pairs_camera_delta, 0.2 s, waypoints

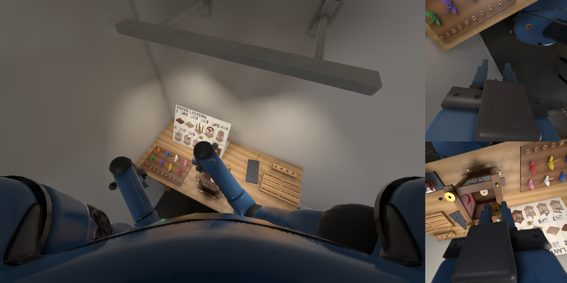R -48 143 743, -5 48 87, -89 -41 18, 23. L -362 215 749, 0 53 85, 50 74 -46, 36. Base. Camera 964, 0 -54 -84

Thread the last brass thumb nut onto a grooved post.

R: position x=-21 y=+19 z=-11 rotation rx=-0.1 ry=-3.0 rz=-5.0 grip=-23 | L: position x=+0 y=+0 z=+0 | base forward=+0 left=+0 turn_left=+0.0
